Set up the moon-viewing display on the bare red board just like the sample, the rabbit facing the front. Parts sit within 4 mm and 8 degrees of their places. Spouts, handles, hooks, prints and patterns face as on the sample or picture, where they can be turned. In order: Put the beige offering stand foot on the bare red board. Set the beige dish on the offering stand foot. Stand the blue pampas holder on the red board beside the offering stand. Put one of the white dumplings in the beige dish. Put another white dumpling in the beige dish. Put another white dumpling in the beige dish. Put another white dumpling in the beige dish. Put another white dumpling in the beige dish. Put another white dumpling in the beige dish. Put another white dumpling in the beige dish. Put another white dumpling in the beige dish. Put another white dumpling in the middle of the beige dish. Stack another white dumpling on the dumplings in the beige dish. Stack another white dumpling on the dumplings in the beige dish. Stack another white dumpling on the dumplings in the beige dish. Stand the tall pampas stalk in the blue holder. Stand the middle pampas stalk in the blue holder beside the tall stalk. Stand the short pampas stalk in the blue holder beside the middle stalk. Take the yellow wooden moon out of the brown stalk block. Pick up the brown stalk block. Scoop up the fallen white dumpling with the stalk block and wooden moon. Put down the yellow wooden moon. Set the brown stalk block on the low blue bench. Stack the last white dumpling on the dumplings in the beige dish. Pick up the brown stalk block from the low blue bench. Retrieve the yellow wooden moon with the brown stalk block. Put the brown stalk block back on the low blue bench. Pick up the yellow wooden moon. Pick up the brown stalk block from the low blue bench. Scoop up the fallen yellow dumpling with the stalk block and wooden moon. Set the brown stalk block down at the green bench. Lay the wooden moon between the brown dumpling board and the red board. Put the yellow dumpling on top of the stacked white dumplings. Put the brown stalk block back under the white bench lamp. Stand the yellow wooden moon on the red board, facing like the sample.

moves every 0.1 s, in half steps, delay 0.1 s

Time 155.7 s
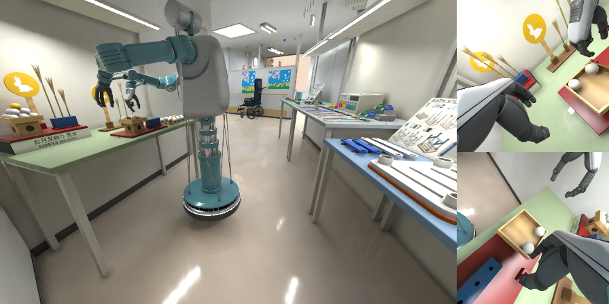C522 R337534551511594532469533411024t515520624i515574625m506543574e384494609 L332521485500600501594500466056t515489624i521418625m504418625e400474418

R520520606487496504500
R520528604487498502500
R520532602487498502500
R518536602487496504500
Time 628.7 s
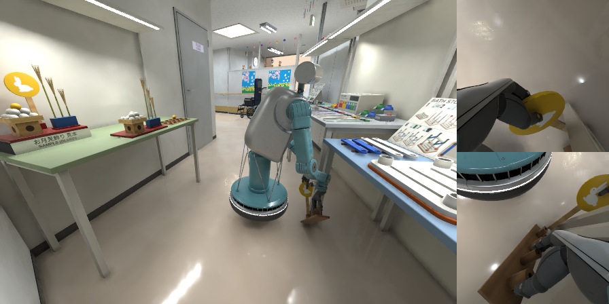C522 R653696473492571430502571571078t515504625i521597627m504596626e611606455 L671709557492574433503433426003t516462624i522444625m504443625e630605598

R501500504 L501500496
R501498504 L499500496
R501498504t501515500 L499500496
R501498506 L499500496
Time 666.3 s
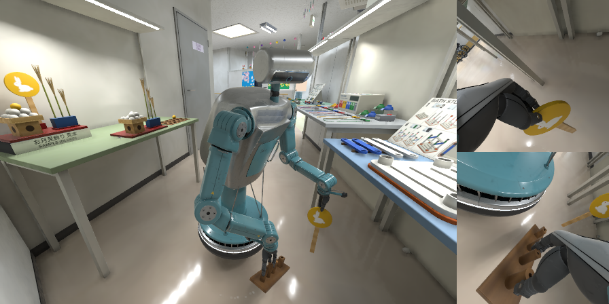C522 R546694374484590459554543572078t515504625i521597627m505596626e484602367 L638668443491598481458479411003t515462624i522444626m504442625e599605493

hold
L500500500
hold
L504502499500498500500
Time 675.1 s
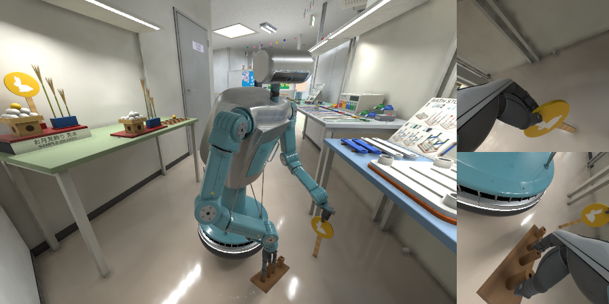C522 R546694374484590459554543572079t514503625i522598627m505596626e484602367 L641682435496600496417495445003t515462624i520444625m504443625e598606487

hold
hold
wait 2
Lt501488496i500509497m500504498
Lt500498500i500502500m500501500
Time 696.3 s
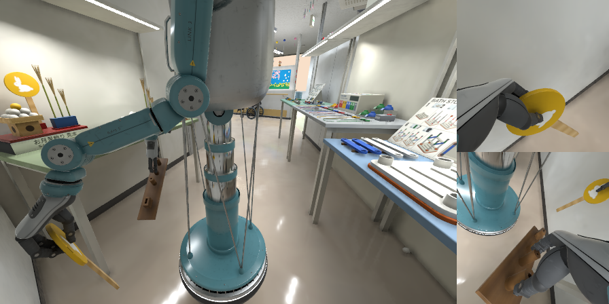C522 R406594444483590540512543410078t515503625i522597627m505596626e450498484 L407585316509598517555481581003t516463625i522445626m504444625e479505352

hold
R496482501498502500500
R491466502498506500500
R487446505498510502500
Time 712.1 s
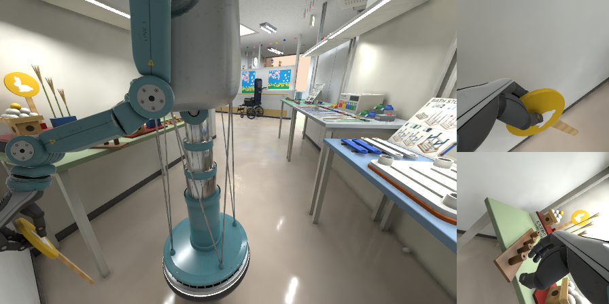C522 R365545458483596522402486486036t515521624i521572625m504572625e448498504 L385585319509598517554481582003t516463625i522445626m504444625e460506350

R513534505542462496500e496500497
R517542506552454494500e496502497
R518544510563446492500e495502497
R518546512571438492500e495500497
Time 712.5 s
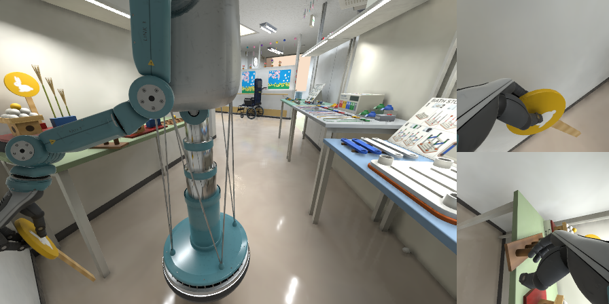C522 R367552460476585547411500455036t515521624i521572625m504572625e447498504 L385585319509598517554481582003t515463624i522445626m505444625e460506350

R520544512577432493500e495500497
R520542510581426492500e494500499
R519540508584424490500e492500498
R517538507585422493500e493500496
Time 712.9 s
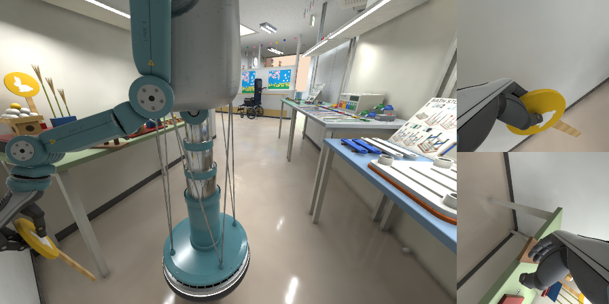C522 R371560463449553568443539428036t515521624i521572625m504572625e446498503 L385585320509598517554481582003t515463624i522445626m505444625e460506350

R516534503587422493500e495500497
R515530499585424495500e495500497
R515526495578428495500e494500499
R516524493572432496500e496500499
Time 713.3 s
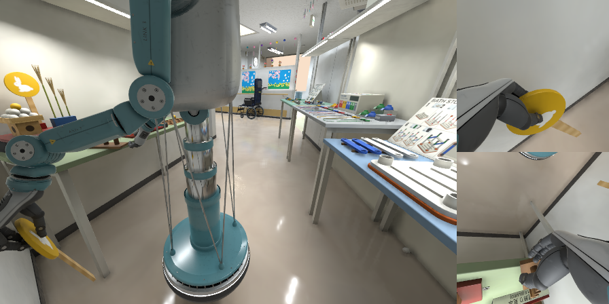C522 R372566463415516551483583446036t515521624i521572625m504572625e444498502 L385585320509598517554481582003t515463624i522445626m505444625e460506350

R514522491566440497500e496500499
R514520491557448499500e496500499 Lt503478491
R512516490547456499500e496500499
R509512494535468499500e498500500
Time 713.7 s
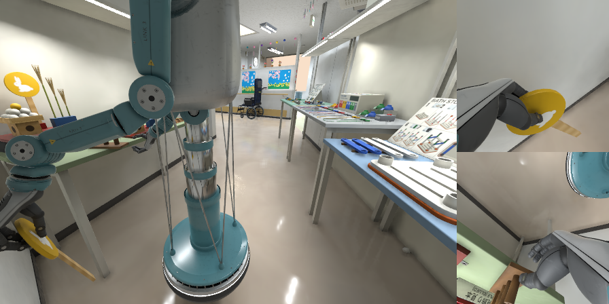C522 R375570460401501514499599486036t515521624i521572625m504572625e443498502 L385585319509598517554481582003t516463624i522445626m505444625e460506350

R507508497522480500500
R504504499510490500500
hold
R500500500
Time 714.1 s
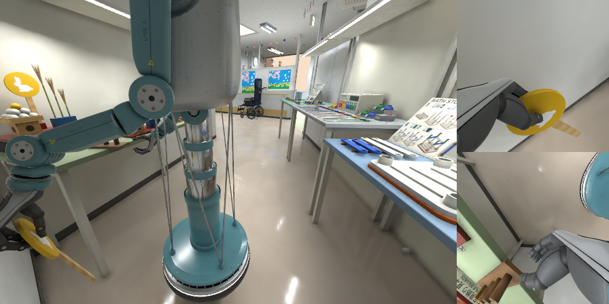C522 R376571458400500501500600500036t515521624i521572625m504572625e443498502 L385585319509598517554481582003t516463624i522445626m505444625e460506350

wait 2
R490502500499500504500t500505500i500495500m500495500
R478504500500500508500i500497500m500499500
R469506500500500510500t500502500m500499500
R467508502500502510500t500502500i500498500m500499500
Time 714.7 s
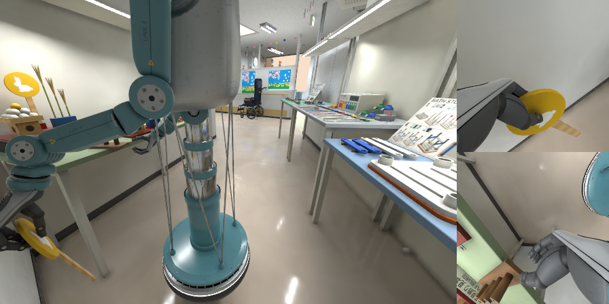C522 R374572458400497501497600500030t515525624i521569625m504569625e442499501 L385585320509598517554481582003t516463624i522445626m505444625e460506350

R467508502500502512500t500508498i500494499m500496499
R465508501500500512500t500501500i500499500m500499500
R465506499500500508500t500506499i500496499m500498500
R467504500499500506500t500497501i500502501m500500501
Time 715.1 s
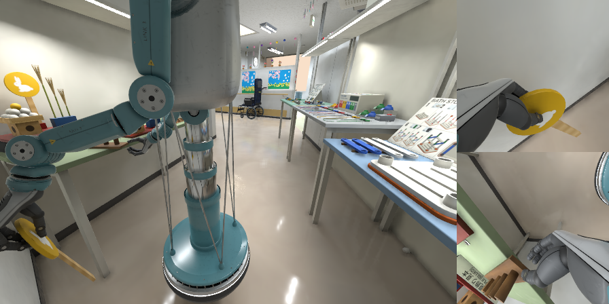C522 R367573459401489502489599500022t515530623i521565625m504568625e439500495 L385585320509598517554481582003t516463624i522445626m505444625e460506350

R473502501
R480502500
R482500500i500501500
R481500502t500499500
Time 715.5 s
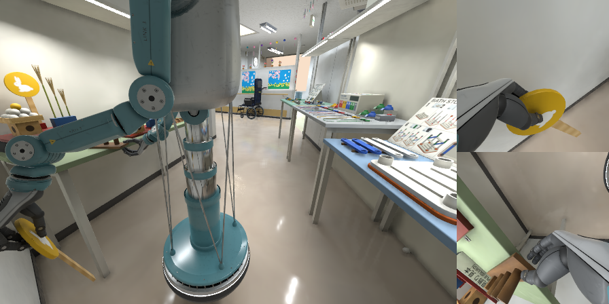C522 R361573458401486502486599499025t515527624i521567626m504568626e437501492 L385585320509598517554481582003t516463624i522445626m505444625e460506350

R484500501
R488500500
R492500500
hold
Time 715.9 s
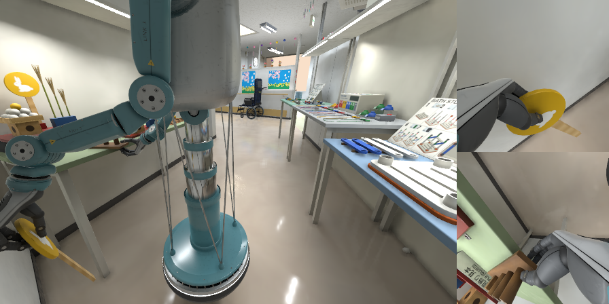C522 R358573459401486502486599499026t515527624i521568626m504568626e435500491 L385585320509598517554481582003t516463624i522445626m505444625e460506350

R500500500
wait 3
Rt500505500i500494500m500494500
hold
Rt500505500i500494500m500494500
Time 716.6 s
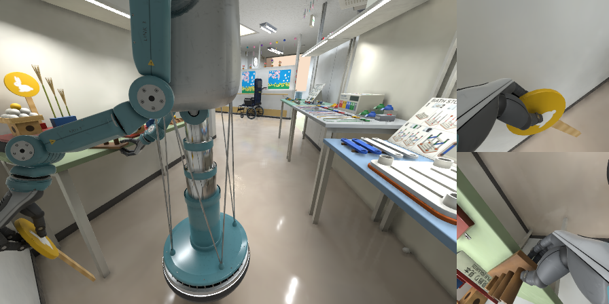C522 R357573459401486502486599499024t515527624i521566626m504566626e434500491 L385585320509598517554481582003t516463624i522445626m505444625e460506350

Rt500504500i500493500m500494500
Rt500504500i500494500m500494500
Rt500504500i500493499m500494499 Lt504478491m500507496
Rt499500500i500497499m500498499
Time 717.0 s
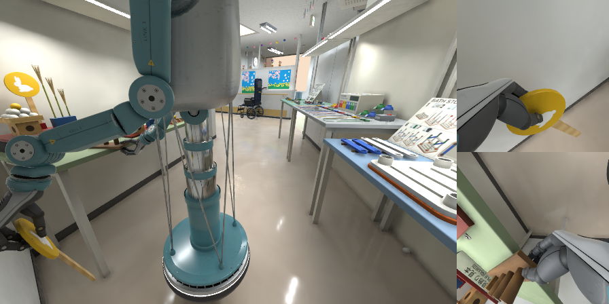C522 R357573459401486502486599499011t515533624i521559626m504559626e434500491 L385585320509598517554481582003t516463624i522445626m505444625e460506350

Rt501512496i499491496m500495497
Rt502524490i499484493m500492496
Rt504532485i498479490m501489494
Rt504530486m501489495
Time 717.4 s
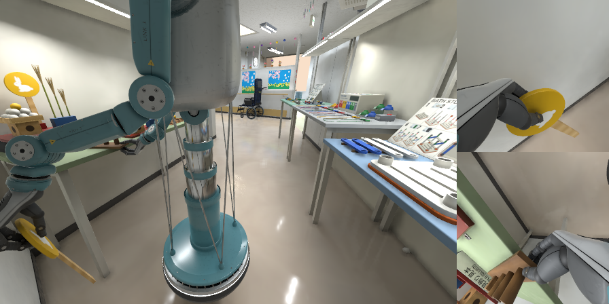C522 R357573459401486502486599499007t515535624i521556625m504557625e434500491 L385585320509598517554481582003t516463625i522445626m504444625e460506350

Rt503530486
hold
hold
hold
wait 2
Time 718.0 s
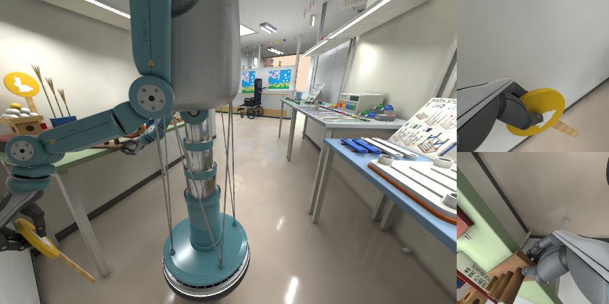C522 R357573459401486502486599499006t517535624i526555625m505557625e434500491 L385585320509598517554481582003t516463625i522445626m504444625e460506350

hold
hold
Rt503531485i493479490
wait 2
R498488500501500496500
R496472499500500492500
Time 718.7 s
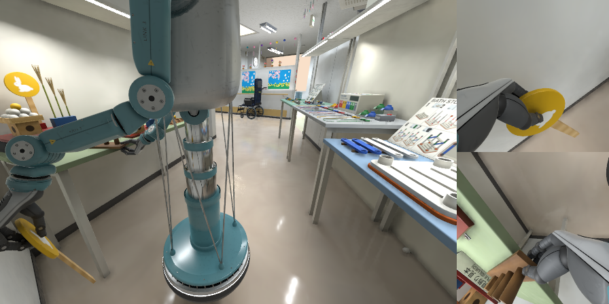C522 R357573459401487502487599499006t516535624i524556625m505557625e434500491 L385585320509598517554481582003t516463625i522445626m504444625e460506350

R496458501498500489500
R496452501497500485500
R494448501497500485500
R492448500497500485500
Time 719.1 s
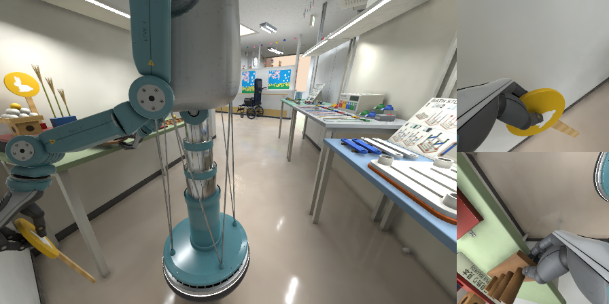C522 R356565459400497502497600498006t516535624i524556625m505557625e435497500 L385585320509598517554481582003t516463625i522445626m504444625e460506350

R490448498499500485500
R488448500499500484500
R486450499499500484500
R485450501499500485500
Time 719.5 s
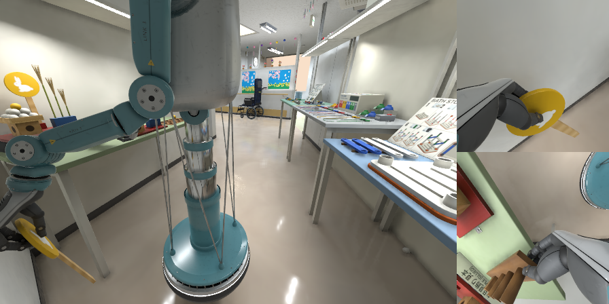C522 R354555459401510502510599497006t516535624i524556625m505557625e431492508 L385585320509598517554481582003t516463625i522445626m504444625e460506350

R484452501499500485500
R484452501499502485500
R482452500501500486500
R480452500501500486500
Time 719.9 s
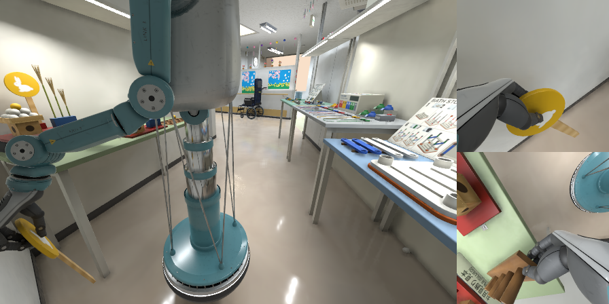C522 R351545459402521503521598496006t516535624i524556625m505557625e426486512 L385585320509598517554481582003t516463625i522445626m504444625e460506350

R478452500501500486500
R478454500499500485500t505530486
R477456502499500485500
R475456501501500486500
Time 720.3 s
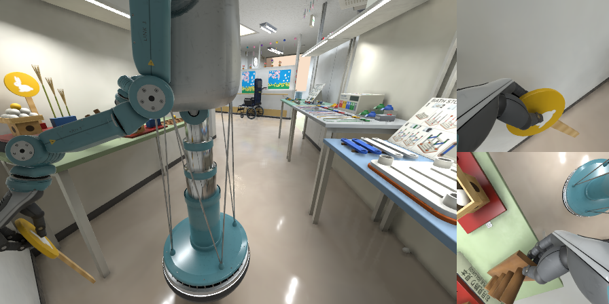C522 R347536459406533502533594496006t516535624i524556625m505557625e420481514 L385585320509598517554481582003t516463625i522445626m504444625e460506350

R473456501500500488500
R471456500500500488500
R471458500500500488500
R472458498500500490500
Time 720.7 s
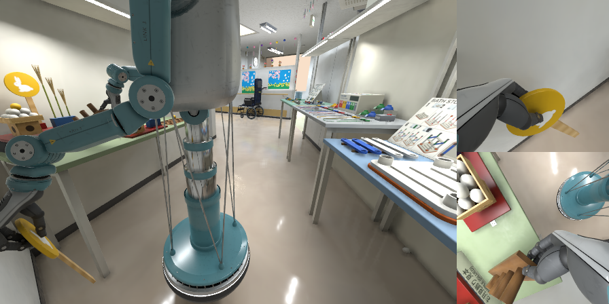C522 R342527459409542502542591496007t516535624i524556625m505557625e413476514 L385585320509598517554481582003t516463625i522445626m504444625e460506350

R480462500500502500500
R489468502500502510500
R498478502499500514500
R502488500499500514500
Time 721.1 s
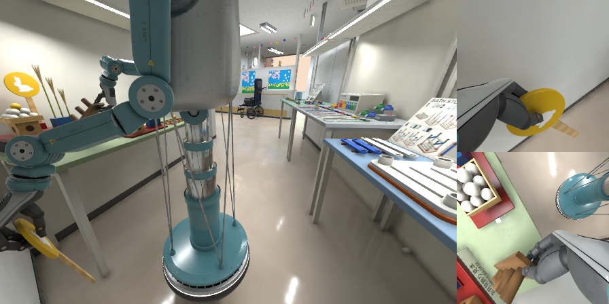C522 R338520459409542503542591496007t516534624i523555625m505557625e410473513 L385585320509598517554481582003t516463625i522445626m504444625e460506350

R502494498500500510500
R500498498501500506500
hold
Rt505533485i496479490m500491496 Lt502478491i498516493m500506498
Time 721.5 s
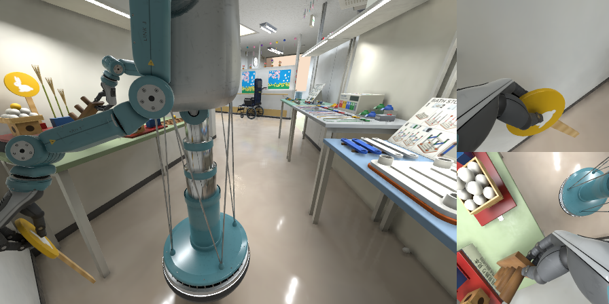C522 R338519459407538503538593496007t517534625i523555625m505556625e411474514 L385585320509598517554481582003t516463625i522445626m504444625e460506350

hold
hold
hold
hold
